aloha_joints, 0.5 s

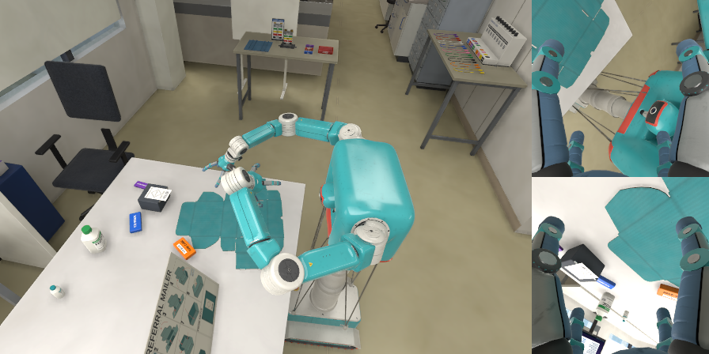R joints 70 43 -63 79 60 -66 -46, 644 -199 1064, 51 10 -85, -15 99 2, 126, tips 0 -73 123, 72 0 123, 0 72 123, -72 0 123. L joints 90 55 -56 94 -45 80 -22, 407 78 1317, -24 -64 -73, 17 -77 62, 126, tips 0 73 123, 73 0 123, 0 -73 123, -73 0 123. Torso joints 568. Base. Camera 324 804 2097, 6 -70 -71, -99 -10 2
[1.570, 0.965, -0.971, 1.638, -0.793, 1.392, -0.379, 1.00, 0.000, 0.073, 0.123, 0.073, 0.000, 0.123, 0.000, -0.073, 0.123, -0.073, 0.000, 0.123, 1.220, 0.755, -1.092, 1.386, 1.042, -1.156, -0.806, 1.00, 0.000, -0.073, 0.123, 0.072, 0.000, 0.123, 0.000, 0.072, 0.123, -0.072, 0.000, 0.123, 0.568, 0.000, 0.000, 0.000]

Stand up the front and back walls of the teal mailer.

[1.456, 0.860, -0.918, 1.582, -0.717, 1.122, -0.301, 1.00, 0.000, 0.073, 0.123, 0.073, 0.000, 0.123, 0.000, -0.073, 0.123, -0.073, 0.000, 0.123, 1.064, 0.672, -1.119, 1.186, 0.801, -0.755, -0.853, 1.00, 0.000, -0.073, 0.123, 0.072, 0.000, 0.123, 0.000, 0.072, 0.123, -0.072, 0.000, 0.123, 0.568, 0.000, 0.000, 0.000]
